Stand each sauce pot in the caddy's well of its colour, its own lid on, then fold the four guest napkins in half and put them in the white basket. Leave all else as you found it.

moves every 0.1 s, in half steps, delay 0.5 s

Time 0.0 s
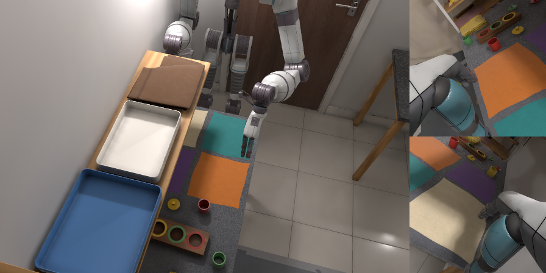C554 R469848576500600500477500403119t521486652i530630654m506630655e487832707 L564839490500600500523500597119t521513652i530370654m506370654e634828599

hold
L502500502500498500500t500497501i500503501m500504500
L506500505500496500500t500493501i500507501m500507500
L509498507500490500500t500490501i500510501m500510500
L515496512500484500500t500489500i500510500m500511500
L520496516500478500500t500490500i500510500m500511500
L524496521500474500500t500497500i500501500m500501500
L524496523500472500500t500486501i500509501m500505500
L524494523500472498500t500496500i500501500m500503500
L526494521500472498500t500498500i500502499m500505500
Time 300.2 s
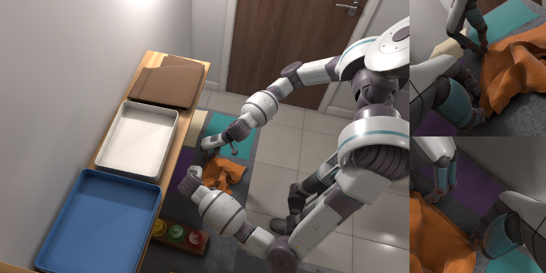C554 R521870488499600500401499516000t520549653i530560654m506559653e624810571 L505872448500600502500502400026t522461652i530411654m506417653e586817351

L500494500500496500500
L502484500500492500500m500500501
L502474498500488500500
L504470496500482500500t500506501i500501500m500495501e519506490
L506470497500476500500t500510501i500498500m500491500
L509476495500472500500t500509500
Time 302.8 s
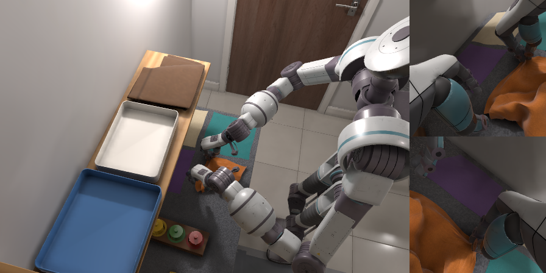C554 R520870488499600500401499516000t520549653i530560654m506559653e624810571 L511858442499600501573502432046t521475653i530409655m506409655e612827350

R498500500500494500500 L502502502500488500500t500496500i500505500m500505500
R498500500500492500500 L504502504500484500500t499500500m500501500
R500500502500490502500 L505502507500478500500t500495499i500505499m500502499
R500500502500488502500 L505506507500476500500t499500500i500500499m500502500
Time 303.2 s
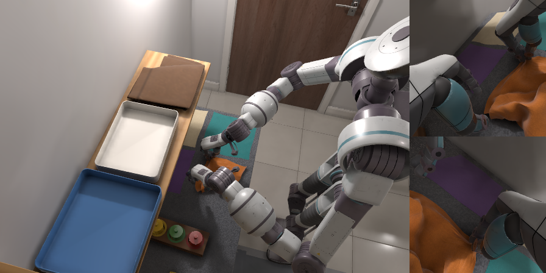C554 R521870488499600500401499516000t520549653i530560654m506559653e624810571 L511858442499600501573502432043t522474653i530411655m506410655e612827350

R500500500500488500500 L505508507500476500500t500499500i500500499m500501500
R500500500500488500500 L506510505498474500500t500496499i500502499m500502499
R500502500500486500500i498481491 L505514507498474500500t501490498i500507499m500503499
R502502502500486500500 L505518509498476500500t501490498
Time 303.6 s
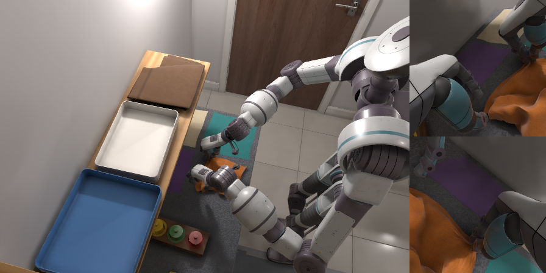C554 R520870488499600500401499511000t520549653i530560654m506559653e624809572 L511858443499600501579502439034t521470653i529417655m506415655e614829352

R502500502500488500500 L505520509500478500500t500503501i500496501m500499501e531516544
R500500502500488500500 L505522509500480502500
R500500502500490500500 L505524507500484502500
R502502500498494500500 L506528505498490500500
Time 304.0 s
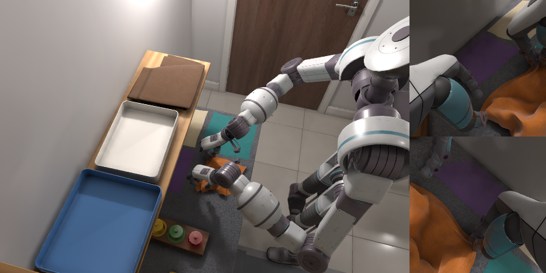C554 R520870488498600500400498501000t519549653i530559654m506559653e624807574 L512860444499600501590501455027t521466652i529419654m506417654e620833360

R500500500 L502524504498494500500
R500500500500498500500 L500524502
L500522500
L500520500
